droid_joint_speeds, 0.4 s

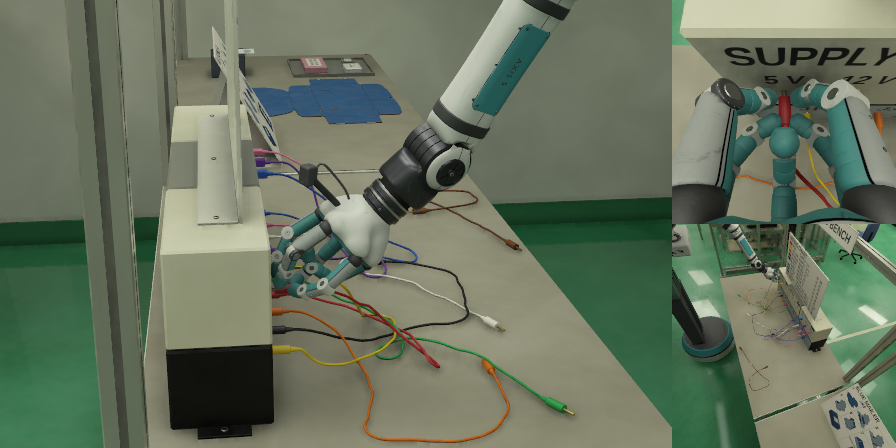R joints 20 71 80 137 21 -9, 793 -197 175, 74 0 -68, -55 -59 -59, 23, tips 0 -24 146, 23 -8 146, 7 11 143, 13 -17 93, -9 -4 141. Torso joints 970. Base. Camera 893 1022 716, -12 -93 -35, -99 13 0

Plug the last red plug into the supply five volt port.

[0.00, 0.02, -0.01, 0.10, 0.08, -0.09, 0.95, 0.000, 0.000, 0.000, 0.000, 0.000, 0.000, 0.000, 0.000, 0.000, 0.000, 0.000, 0.000, 0.000, 0.000, 0.000, 0.000, 0.000, 0.000, 0.000]
